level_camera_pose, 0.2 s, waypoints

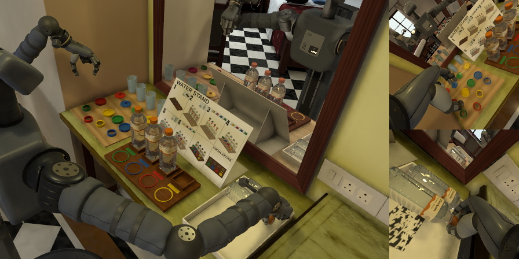R 331 928 710, 0 100 0, 73 0 68, 14, tips 15 26 125, 15 68 126, 6 43 74, -10 40 66, -21 39 60. L -395 688 1211, 0 100 0, -94 0 -33, 53, tips 15 -13 124, 24 -80 125, 6 -81 125, -10 -40 66, -22 -39 60. Base. Camera 966, 5 62 79, 100 -7 0
R583732427500600500573500568014t500500500i500500500m500500500r500500500l500500500 L401672553500600500406500467053t500500500i500500500m500500500r500500500l500500500 B500500500

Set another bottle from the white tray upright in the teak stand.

R583732427500600500573500568000t500510497i502490497m500500498r500500498l500500498 L401672553500600500406500467052r500500499
